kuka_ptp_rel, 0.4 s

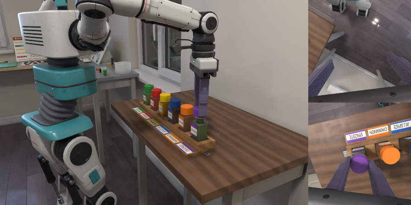R joints 57 131 -73 108 -73 76 -159, 160 -613 134, 0 0 -100, 67 74 0, 42. L joints 130 38 -85 109 -49 106 -84, 315 140 359, 0 0 -100, -30 95 0, 128. Torso joints 390. Base. Camera -468 -1007 412, 69 65 -33, 68 -73 -2

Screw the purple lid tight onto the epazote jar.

R: PTP_REL {A1 -0.07, A2 -0.55, A3 -1.84, A4 0.26, A5 -0.77, A6 -1.91, A7 1.01}
R: GRIP(36.0)
